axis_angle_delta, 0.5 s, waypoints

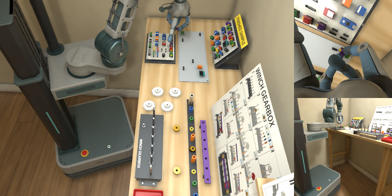R 576 79 876, 0 0 -100, 63 77 0, 84, tips 0 -126 136, 14 0 155, 0 -23 110, -14 0 156. Base. Camera 114 -912 1725, 17 57 -81, 96 -29 -1

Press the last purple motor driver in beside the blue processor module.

position: -2.8 0.3 -0.7; rotation: 0.00 0.01 1.00 17.8; thumb: 0.0 0.0 0.0; index: -1.4 0.0 -0.8; middle: 0.0 0.0 0.0; ring: 1.4 0.0 -0.8
base: 0.0 0.0 0.0
